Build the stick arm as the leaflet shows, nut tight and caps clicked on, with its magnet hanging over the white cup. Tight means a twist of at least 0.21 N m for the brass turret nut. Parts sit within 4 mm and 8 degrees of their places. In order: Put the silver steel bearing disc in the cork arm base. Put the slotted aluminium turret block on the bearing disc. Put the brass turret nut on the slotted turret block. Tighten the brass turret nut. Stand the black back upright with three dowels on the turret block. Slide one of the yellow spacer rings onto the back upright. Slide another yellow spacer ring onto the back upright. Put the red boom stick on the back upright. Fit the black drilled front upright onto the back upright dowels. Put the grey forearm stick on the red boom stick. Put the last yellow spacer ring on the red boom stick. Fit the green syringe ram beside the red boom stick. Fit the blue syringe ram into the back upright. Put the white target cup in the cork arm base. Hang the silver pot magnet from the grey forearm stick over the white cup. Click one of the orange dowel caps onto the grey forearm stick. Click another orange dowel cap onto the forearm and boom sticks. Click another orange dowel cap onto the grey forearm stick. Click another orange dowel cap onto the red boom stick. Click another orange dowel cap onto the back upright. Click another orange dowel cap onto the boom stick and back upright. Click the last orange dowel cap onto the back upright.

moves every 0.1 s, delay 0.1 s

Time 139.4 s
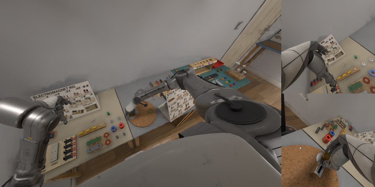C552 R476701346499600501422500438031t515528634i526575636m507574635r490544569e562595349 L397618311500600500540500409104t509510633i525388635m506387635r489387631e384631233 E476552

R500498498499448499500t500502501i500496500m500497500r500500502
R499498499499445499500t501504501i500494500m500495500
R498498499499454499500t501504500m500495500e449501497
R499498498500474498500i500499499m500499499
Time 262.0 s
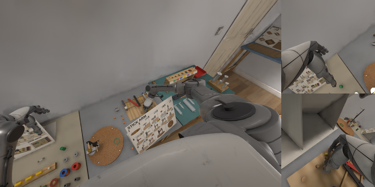C552 R515711364501600500439500421019t516526623i517576624m506547580r489543571e575605340 L369622300500600499540500408104t509510633i525388635m506387635r489387631e377627209 E476552

R501483500
R501479500
R500477499
R501485499
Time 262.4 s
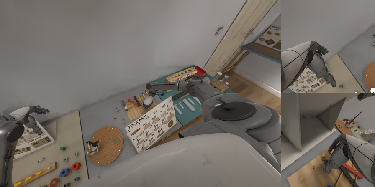C552 R515702365501600500439501421019t516526623i517576624m506547580r489544571e580600341 L369622300500600499540500408104t509510633i525388635m506387635r489387631e377627209 E476552

R501494499
hold
hold
hold
R500502498497506498500t500501499i500499499
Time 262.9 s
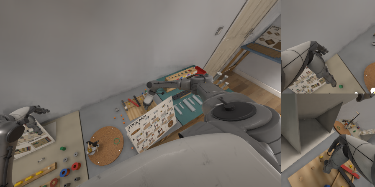C552 R515700365501600500439500421019t516526623i517576624m506547580r489544571e581599341 L369622300500600499540500408104t509510633i525388635m506387635r489387631e377627209 E476552

R499505497493512496500t500504499i500496499m500500499r500500499
R499507497492515496500t500502500i500498500m501500500r500499500e490505501
R500507498492516495500t500501500i500499500m500500501r500500501
R499506498492516495500t500504499i500496499m500500499r500500499
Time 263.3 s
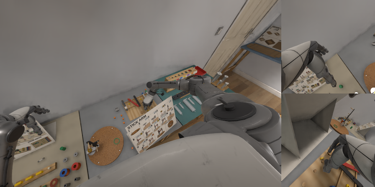C552 R514702364504600492428497431015t516529622i517574623m507547579r489543571e579600341 L369622300500600500540500408104t509510633i525388635m506387635r489387631e377627209 E476552

R499506498492515495500t500501500i500499500m499500500r500501500
R500506498493515495500t500504499i500496499m500500499r500500498
R500506497493515495500t500498501i500501501m500500501r500500501
R500506497493515495500
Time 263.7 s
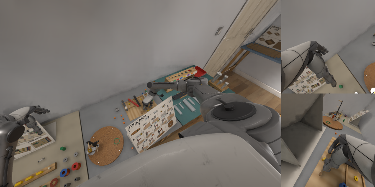C552 R514705363509597478414496450012t516531622i518572623m506547579r489544571e577603340 L369622300500600500540500408104t509510633i525388635m506387635r489387631e377627209 E476552

R500507498492515496500
R501507498492515496500
R500506498493514495500
R500503498496509497500
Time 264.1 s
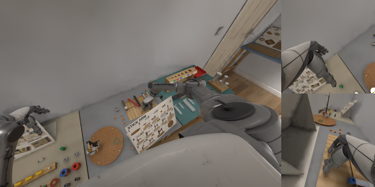C552 R514708361509593464404498471014t516529622i518573624m507547580r489544572e575606339 L369622300500600500540500408104t509510633i525388635m506387635r489387631e377627209 E476552

hold
R501499499
hold
hold
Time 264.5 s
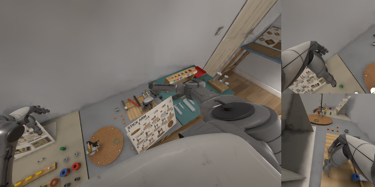C552 R514709361508591460402499478014t516529622i518573624m507547580r489544572e575607339 L369622300500600500540500408104t509510633i525388635m506387635r489387631e377627209 E476552

hold
R501504499
R501508499500500499500
R501509499
R500507500
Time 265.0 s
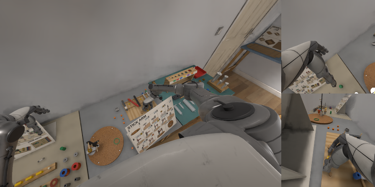C552 R514711361509591460402500479014t516529622i518573624m507547580r489544572e573608338 L369622300500600500540500408104t509510633i525388635m506387635r489387631e377627209 E476552

R501506499
R501505499
hold
hold
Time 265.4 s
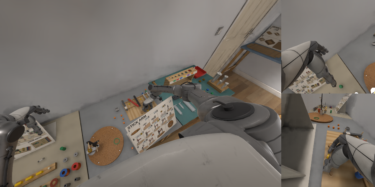C552 R514714361509591460402500478014t516529622i518573624m507547580r489544572e570610338 L369622300500600500540500408104t509510633i525388635m506387635r489387631e377627209 E476552

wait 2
R500500500i499500500
hold
Rt500502500i500498500
Rt501505500i501495500
hold
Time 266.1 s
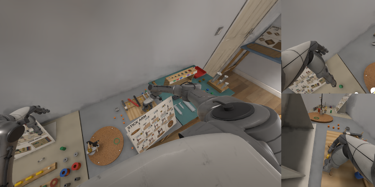C552 R514714361509591460402500478013t516530622i518572624m507547580r489544572e570610338 L369622300500600500540500408104t509510633i525388635m506387635r489387631e377627209 E476552

Rt501505500i501495500
Rt501505500i500495500
Ri500495500
Rt501504500i500495500
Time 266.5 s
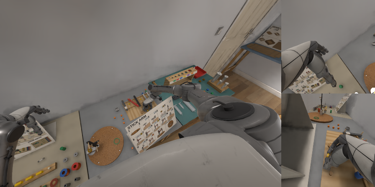C552 R514714361509591460402500478005t517536622i519566624m507547580r489544572e570610338 L369622300500600500540500408104t509510633i525388635m506387635r489387631e377627209 E476552

Rt500502499i500498499r500500499
Rt500505498i501495497m500500497r500500497
Rt500505498
R502498500t500504499i500496499m500500496r500500497
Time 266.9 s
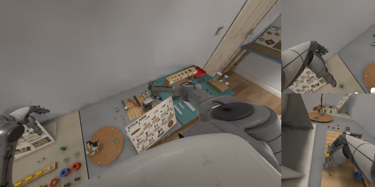C552 R514714361509591460402500478003t517537622i519565623m507547578r489544570e570610338 L369622300500600500540500408104t509510633i525388635m506387635r489387631e377627209 E476552

R503496500t500503500i500498500m500500497r500500497e500496504
R503496500m500500497r500500497
R503496500m500501497r500501498
R502497501
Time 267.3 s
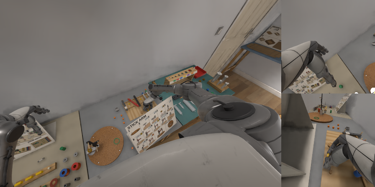C552 R515713362509591460402500478003t517537622i518565624m507547574r489544566e571609338 L369622300500600500540500408104t509510633i525388635m506387635r489387631e377627209 E476552

R500498502
R499499503
R499500503
R499500503
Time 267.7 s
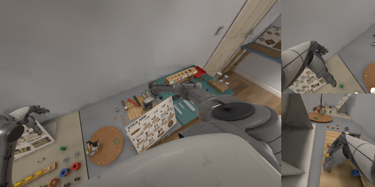C552 R515713363509591460402500479004t517537623i518565624m507548573r489545565e570609339 L369622300500600500540500408104t509510633i525388635m506387635r489387631e377627209 E476552

R499499503
R500499503
R500500502
R500501500
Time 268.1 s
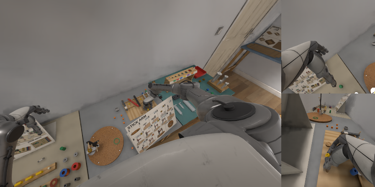C552 R515713365509591460402500478004t517537622i518565624m507548573r489545565e568609339 L369622300500600500540500408104t509510633i525388635m506387635r489387631e377627209 E476552

R500501499
Rt500503499i501496499m500500501
hold
R501500499
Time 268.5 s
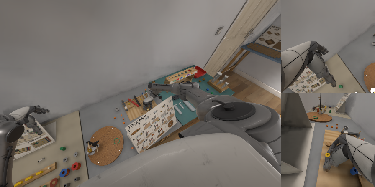C552 R515713365509591460402500478003t517537622i519565624m507548573r489545565e567610339 L369622300500600500540500408104t509510633i525388635m506387635r489387631e377627209 E476552

hold
hold
hold
Rt500504499i501495498m500500499r500500499
